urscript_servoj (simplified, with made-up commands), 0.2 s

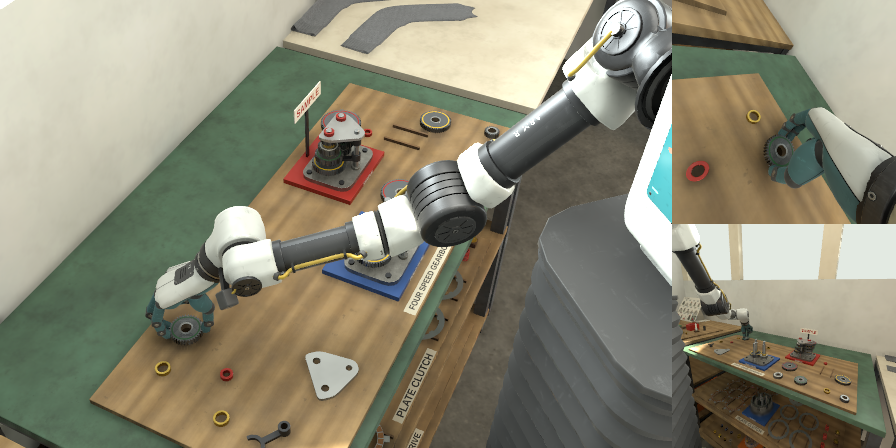R joints 33 11 45 4 -42 8, 598 -367 36, 0 0 -100, 97 -23 0, 47, tips 15 16 124, 24 77 125, 6 78 125, -10 41 57, -21 40 52. Torso joints 440. Camera 611 473 1074, -22 -68 -70, -95 30 1
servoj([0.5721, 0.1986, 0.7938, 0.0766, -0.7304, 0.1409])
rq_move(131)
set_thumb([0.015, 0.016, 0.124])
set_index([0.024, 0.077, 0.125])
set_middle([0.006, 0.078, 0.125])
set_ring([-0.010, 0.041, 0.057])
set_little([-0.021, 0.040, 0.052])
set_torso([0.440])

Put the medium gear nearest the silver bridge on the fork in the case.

servoj([0.5069, 0.2131, 0.9784, 0.1212, -0.8480, 0.0982])
rq_move(170)
set_thumb([0.016, 0.031, 0.122])
set_index([0.023, 0.069, 0.124])
set_middle([0.006, 0.069, 0.123])
set_ring([-0.010, 0.042, 0.056])
set_little([-0.021, 0.041, 0.052])
